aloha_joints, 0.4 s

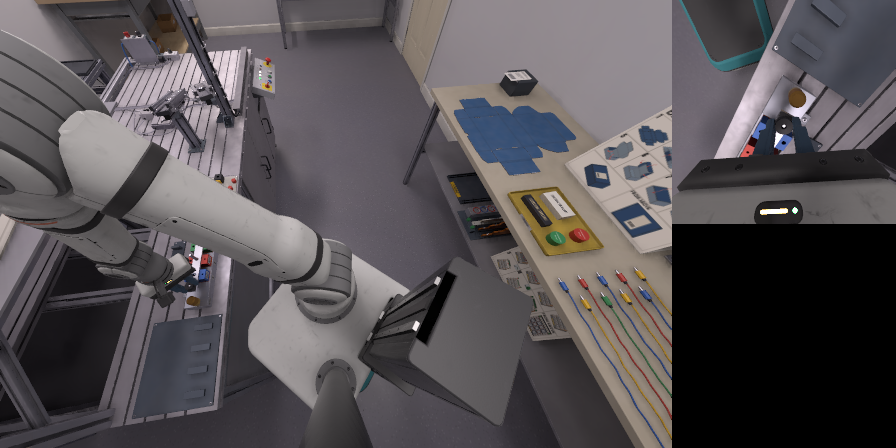R joints -31 28 129 0 23 42, 406 210 76, 0 0 -100, 20 98 0, 23. Torso joints 517. Base. Camera -39 96 734, 28 -40 -87, -82 -57 0
[-0.545, 0.494, 2.245, 0.002, 0.398, 0.742, 0.21, 0.517, 0.000, 0.000, 0.000]

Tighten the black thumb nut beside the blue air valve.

[-0.545, 0.493, 2.248, 0.001, 0.395, 1.647, 0.00, 0.517, 0.000, 0.000, 0.000]
